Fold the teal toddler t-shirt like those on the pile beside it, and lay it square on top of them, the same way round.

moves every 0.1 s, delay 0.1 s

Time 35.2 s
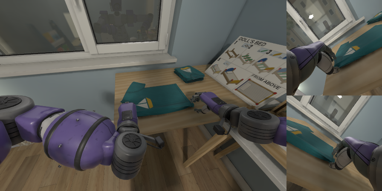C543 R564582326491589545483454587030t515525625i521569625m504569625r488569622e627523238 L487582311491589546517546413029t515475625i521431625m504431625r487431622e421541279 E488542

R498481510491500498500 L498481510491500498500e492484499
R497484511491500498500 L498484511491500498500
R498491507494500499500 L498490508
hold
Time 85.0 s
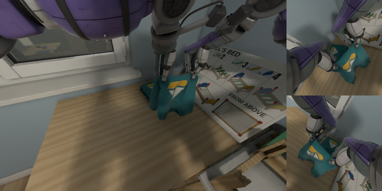C543 R546541328502599486446513583002t519533625i522550626m506549625r488547621e614514271 L521541322503599487488487402002t512466625i522450626m504448626r487453622e444496281 E488542

R508501511499489499500 L511501502498489500500
R508501511499489499500 L510501502499489499500
R508501510499490500500 L510501502499490499500
R507501509498491500500 L509501502499491499500e516496499
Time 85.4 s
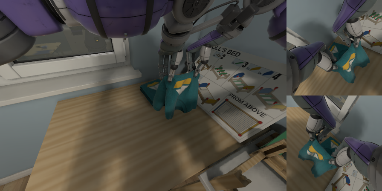C543 R549541332505599485434515574002t520533625i522550626m506549625r488547621e613515273 L526542323506599485503485401002t512466625i522450626m504448626r487453622e451495281 E488542

R506501509499492499500e496495504 L509501502499492500500
R505501509499492499500e495496506 L508501502499492500500
R504500508499493499500e495497506 L507500503499493499500
R504502507499494499500 L507501503499494499500
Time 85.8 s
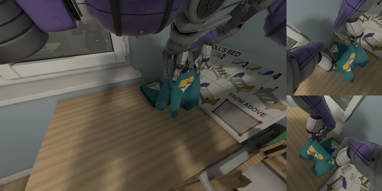C543 R551542336508598483426517565001t520533625i522550626m506549625r488547621e611514275 L529542324509598485514484402002t511466625i522450626m504448626r487453622e457494281 E488542

R502501505 L504501502499496500500
R501500502500499500500
hold
hold
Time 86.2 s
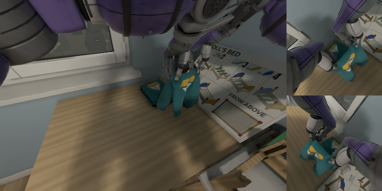C543 R552542337509598483424517563001t520534625i522550626m506549625r488547621e610513276 L530542324509598484517483403002t511466625i522450626m504448626r487453622e459495281 E488542

hold
hold
hold
hold
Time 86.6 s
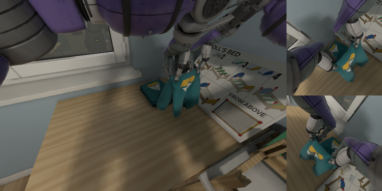C543 R552542337509598483425517563001t520534625i522550626m506549625r488547621e610513276 L530542324509598484517483403002t511466625i522450626m504448626r487453622e459494281 E488542

hold
hold
hold
hold
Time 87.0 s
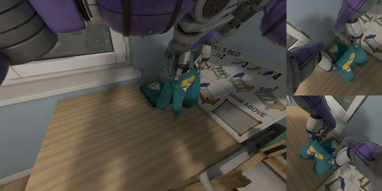C543 R552542337509598483425517563001t520534625i522550626m506549625r488547621e610513276 L530542324509598484517483403002t511466625i522450626m504448626r487453622e459494281 E488542

hold
hold
hold
hold
